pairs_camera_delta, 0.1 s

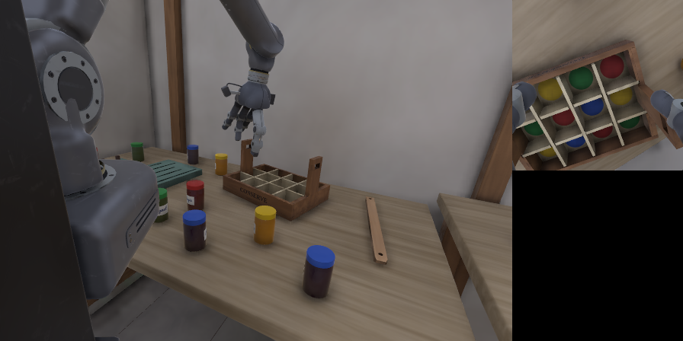R -32 -93 785, -20 91 36, -41 -41 82, 115, tips 0 -73 176, 30 122 159, 0 65 178, -30 120 161. Base. Camera 364, 5 -94 -33

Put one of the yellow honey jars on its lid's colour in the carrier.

position x=-52 y=+0 z=+7 rotation rx=-1.0 ry=+3.3 rz=+2.5 grip=-17 thumb thumb_x=+0 thumb_y=+7 thumb_z=+0 index index_x=+0 index_y=+2 index_z=-2 middle middle_x=+0 middle_y=-12 middle_z=+0 ring ring_x=+0 ring_y=+4 ring_z=-4 | base forward=+0 left=+0 turn_left=+0.0
